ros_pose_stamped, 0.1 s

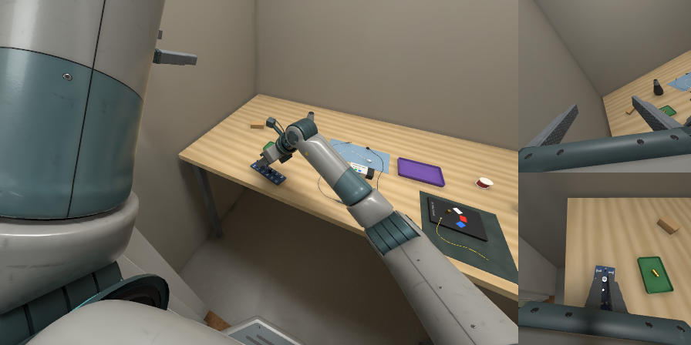R 648 269 833, 20 56 -80, 94 -34 0, 11. L 596 516 1216, 95 -7 -29, -17 -93 -34, 128. Camera 129 37 1340, 64 30 -70, 42 -91 0
right_pose: {position: {x: 0.6479, y: 0.2692, z: 0.8326}, orientation: {x: -0.777, y: -0.546, z: -0.256, w: 0.180}}
right_gripper: {position: 0.0110}
left_pose: {position: {x: 0.5959, y: 0.5164, z: 1.2162}, orientation: {x: -0.785, y: 0.172, z: -0.588, w: 0.087}}
left_gripper: {position: 0.1280}

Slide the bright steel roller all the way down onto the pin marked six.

right_pose: {position: {x: 0.6478, y: 0.2690, z: 0.8465}, orientation: {x: -0.777, y: -0.546, z: -0.257, w: 0.180}}
right_gripper: {position: 0.0000}
left_pose: {position: {x: 0.5958, y: 0.5165, z: 1.2161}, orientation: {x: -0.785, y: 0.173, z: -0.589, w: 0.087}}
